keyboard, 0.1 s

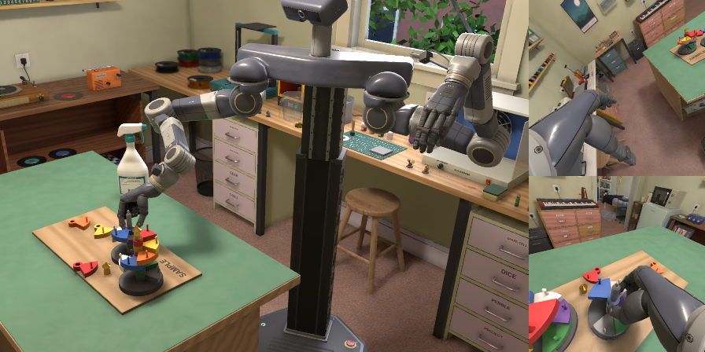R -357 785 1326, -10 88 -46, -98 -1 19, 9, tips 15 31 124, 15 63 125, 7 45 63, -10 43 56, -22 42 51. L 402 448 1196, -6 100 0, 63 4 77, 96, tips 15 12 123, 21 -106 124, 4 -106 125, -13 -107 122, -28 -104 102. Base. Camera 885, 1 42 91, 100 -3 0

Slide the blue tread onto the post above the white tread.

R> a1 z2 thumb 0 -4 1 index 0 5 0
